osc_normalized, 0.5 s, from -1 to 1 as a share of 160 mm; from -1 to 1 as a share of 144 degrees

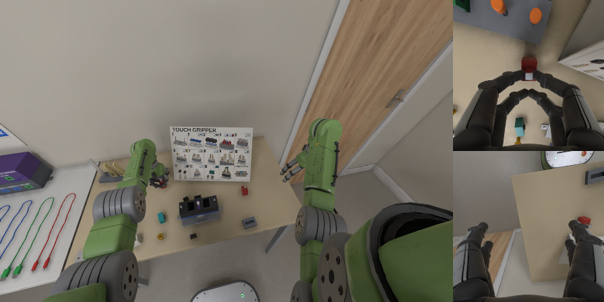R 461 -420 201, 0 0 -100, 10 99 0, 126, tips 18 -74 147, 18 74 147, -18 74 147, -18 -74 147. L 649 215 56, 0 0 -100, 12 -99 0, 9, tips 18 13 146, 18 -12 146, -18 -6 147, -18 6 147. Base. Camera 112 -17 820, 66 -14 -74, -21 -98 0

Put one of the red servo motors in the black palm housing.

[0.000, 0.000, 0.000, 0.000, 0.000, 0.000, -1.00, 0.000, 0.000, 0.000, 0.000, 0.000, 0.000, 0.000, 0.000, 0.000, 0.000, 0.000, 0.000, -0.001, 0.001, 0.101, 0.000, 0.000, 0.000, 1.00, 0.000, -0.107, -0.052, 0.000, 0.139, -0.075, 0.000, 0.138, -0.095, 0.000, -0.136, -0.094, 0.000, 0.000, 0.000]
